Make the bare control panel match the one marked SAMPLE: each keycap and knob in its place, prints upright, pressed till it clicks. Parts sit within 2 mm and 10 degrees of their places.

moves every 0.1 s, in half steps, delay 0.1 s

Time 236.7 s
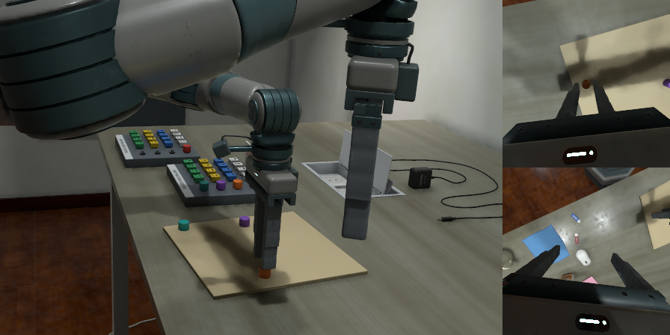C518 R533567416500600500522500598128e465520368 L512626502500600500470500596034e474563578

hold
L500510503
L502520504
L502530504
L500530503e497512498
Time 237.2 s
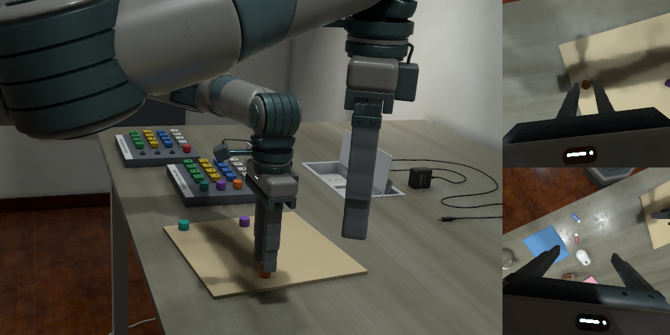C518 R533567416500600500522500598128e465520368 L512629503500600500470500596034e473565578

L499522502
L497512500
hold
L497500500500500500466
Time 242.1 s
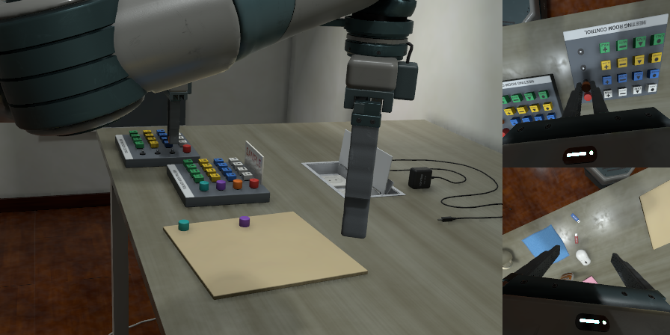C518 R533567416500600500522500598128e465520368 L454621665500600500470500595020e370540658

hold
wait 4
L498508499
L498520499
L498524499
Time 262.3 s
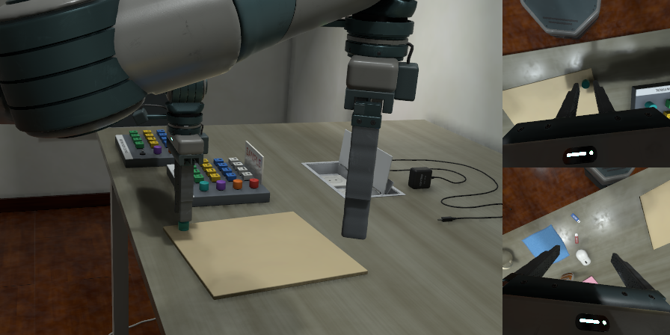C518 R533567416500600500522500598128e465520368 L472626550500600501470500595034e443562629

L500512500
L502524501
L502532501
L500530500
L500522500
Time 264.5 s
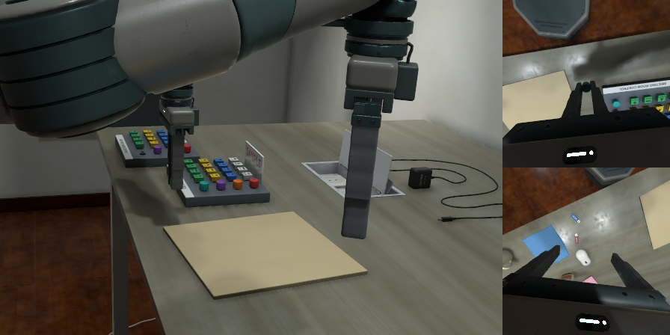C518 R533567416500600500522500598128e465520368 L464616575500600500470500595021e415551649

L448482641
L450486642
L449490644
L449492644
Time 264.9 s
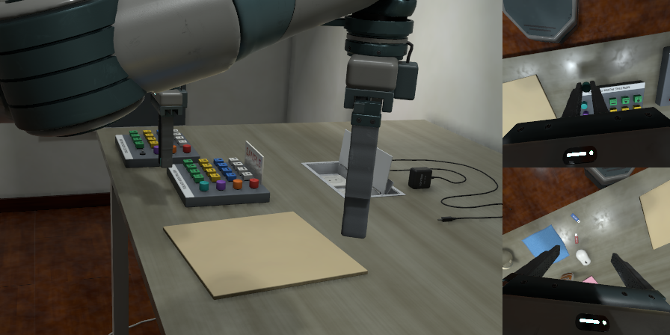C518 R533567416500600500522500598128e465520368 L456613599500600500470500595021e389545657

L449496644
L449498644
L450500642
L448502641
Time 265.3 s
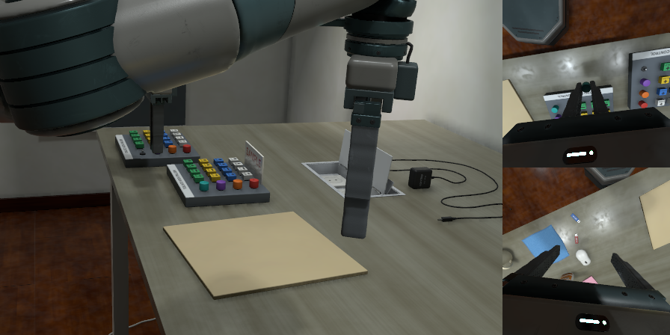C518 R533567416500600500522500598128e465520368 L447613623500600500470500595021e367539658

L448506641e416480493
L449510639
L455516628
L460520607
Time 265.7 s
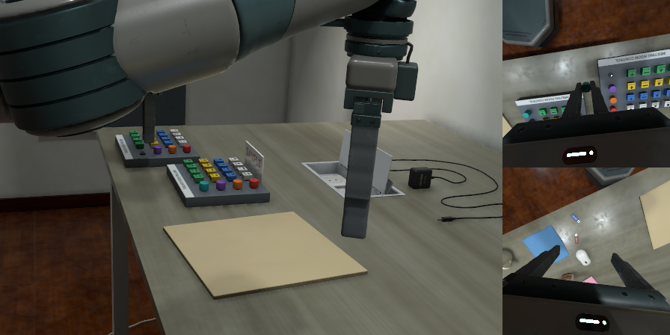C518 R533567416500600500522500598128e465520368 L439614647500600499470501595021e354536656

L471526573
L484528538
L494524515
L498516503
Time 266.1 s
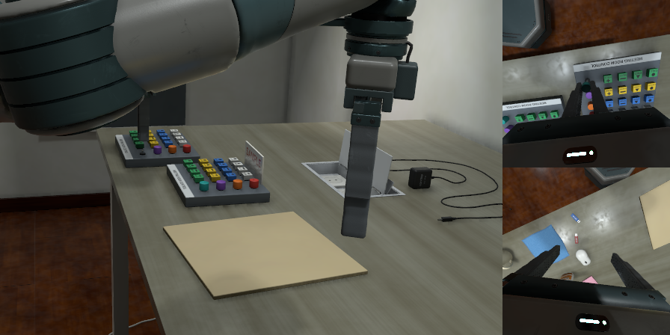C518 R533567416500600500522500598128e465520368 L435619659500600500470500595021e351535656

hold
L498502499
hold
hold
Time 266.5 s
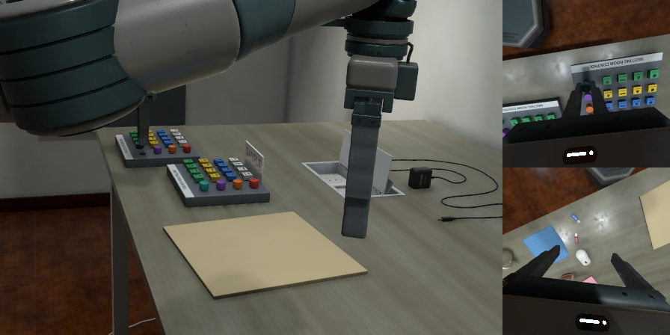C518 R533567416500600500522500598128e465520368 L435621660500600500470500595021e352535656

hold
hold
hold
L500496497
L498496496
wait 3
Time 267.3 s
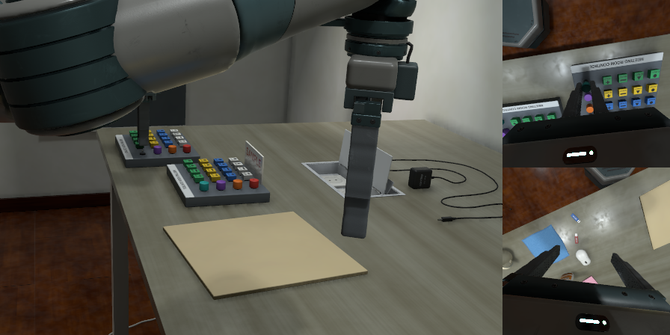C518 R533567416500600500522500598128e465520368 L435621659500600500470500595021e352535656

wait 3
L500508497
L500518497
L500522497
L498520499
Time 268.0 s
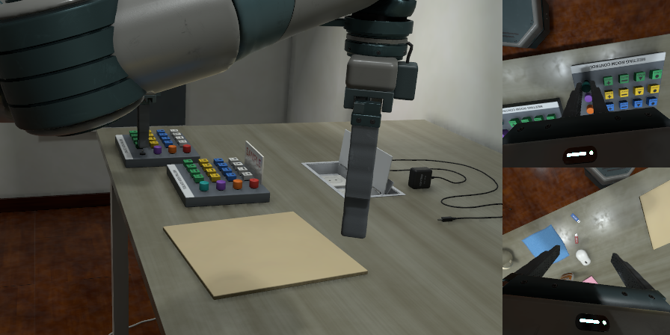C518 R533567416500600500522500598128e465520368 L435623659500600500470500595021e352535656

L498516499
L498512499
L498508499
hold
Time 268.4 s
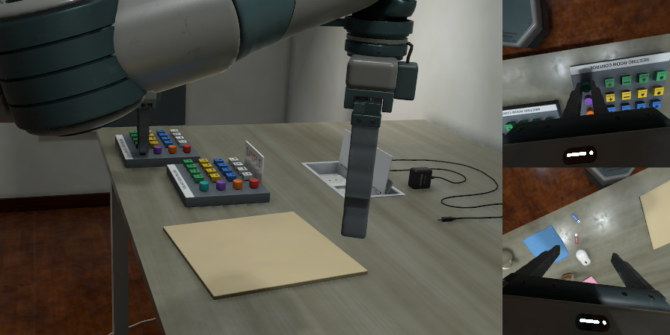C518 R533567416500600500522500598128e465520368 L435626659500600500470500595021e353535656

hold
hold
hold
L500498497500500500510
L500498497500500500507
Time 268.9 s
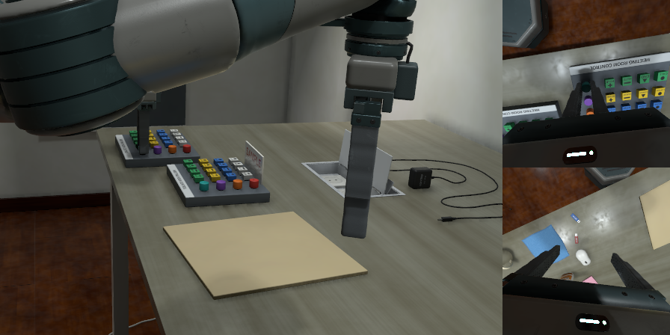C518 R533567416500600500522500598128e465520368 L435626659500600500470500595022e353535656

hold
hold
L497486498
L497468498
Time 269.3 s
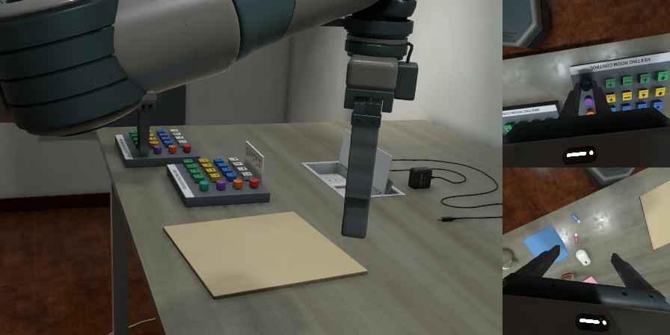C518 R533567416500600500522500598128e465520368 L435626659500600500470500595028e353535656

L497460498
L498468499
hold
L498492499
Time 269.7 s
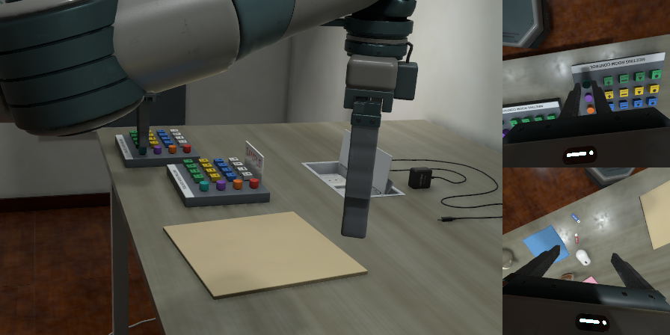C518 R533567416500600500522500598128e465520368 L435621659500600500470500595028e352534656

hold
hold
L498498499500500500482
hold
L498498499
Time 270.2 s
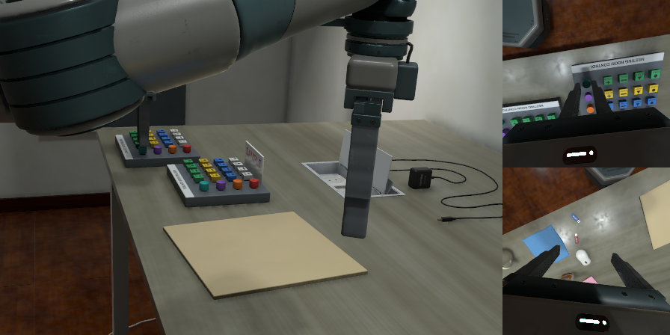C518 R533567416500600500522500598128e465520368 L435621659500600500470500595010e352534656

hold
L497500498
L497506498
L498514499
L498518499
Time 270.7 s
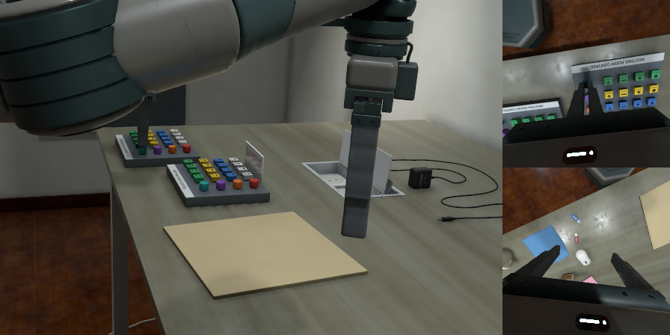C518 R533567416500600500522500598128e465520368 L435622659500600500470500595009e352534656

L498518499
L498518499
L498520499
hold
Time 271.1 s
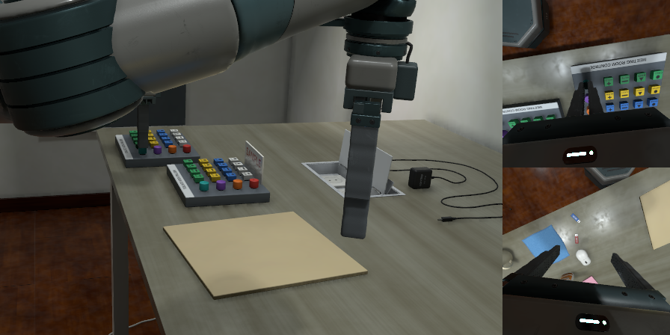C518 R533567416500600500522500598128e465520369 L435623659500600501470500595009e353534656

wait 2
L498502499
L497484498500500500540e493506500
L496460499500500500540
L490432500500500500540
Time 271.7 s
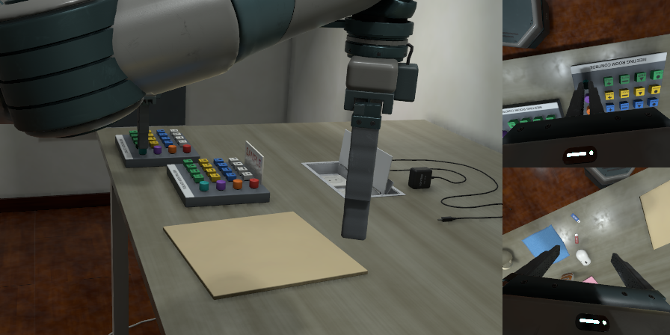C518 R533567416500600500522500598128e465520369 L435623659500600500470500595042e352535656

L474414505500500500521
L454408508
L431410516
L412412522
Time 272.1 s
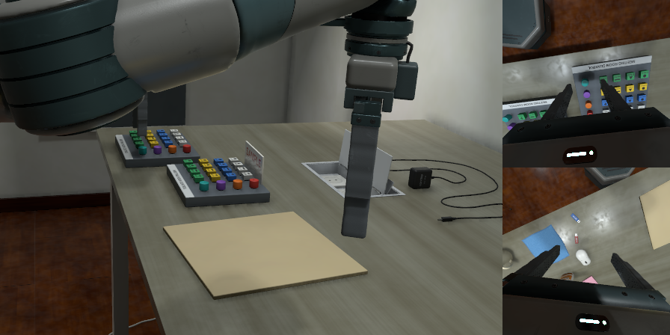C518 R533567416500600500522500598128e465520368 L430609660500600501470500595070e344532654

L395418527e409484468
L386424530
L379436532
L376446533
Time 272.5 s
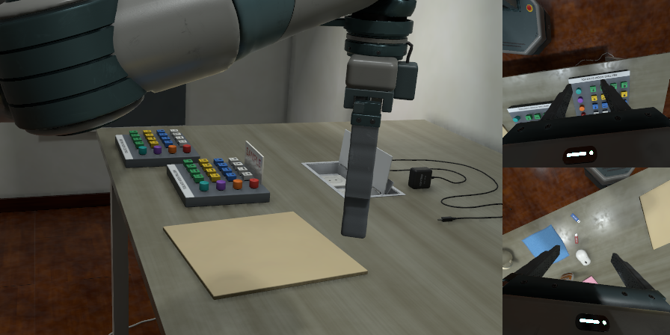C518 R533567416500600500522500598128e465520368 L413596665500600500470500595070e327529647

L379458532
L387470528e421488452
L405480524e434498458
L423488520
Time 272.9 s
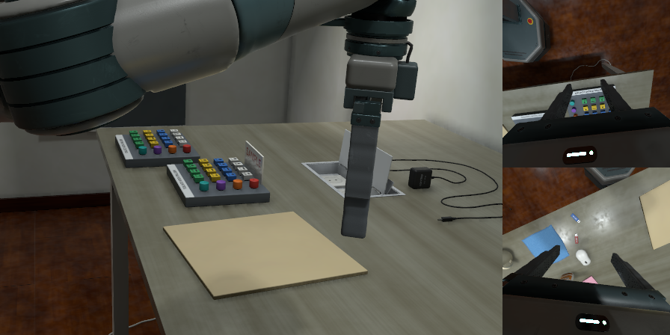C518 R533567416500600500522500598128e465520369 L394589671500600500470500595070e313527639

L449494512
hold
hold
hold
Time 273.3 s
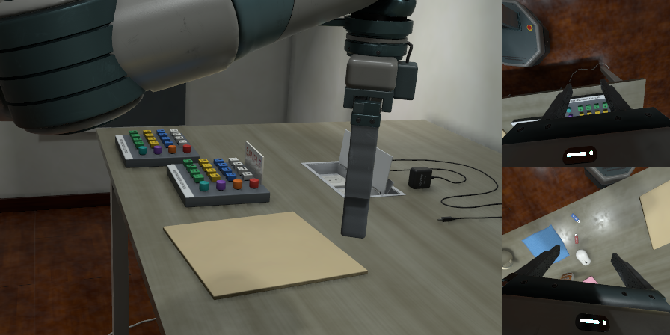C518 R533567416500600500522500598128e465520369 L386588673500600500470500595070e309527636

hold
hold
hold
hold
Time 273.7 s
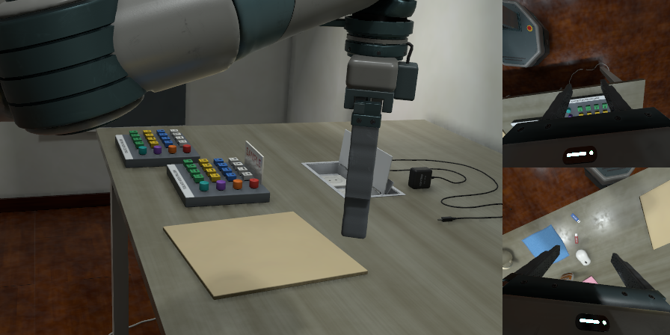C518 R533567416500600500522500598128e465520369 L385588673500600500470500595070e309526636

hold
hold
hold
hold
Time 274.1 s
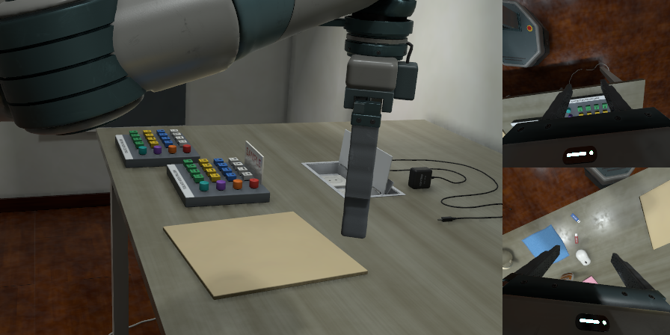C518 R533567416500600500522500598128e465520369 L385588673500600500470500595070e309526636

done
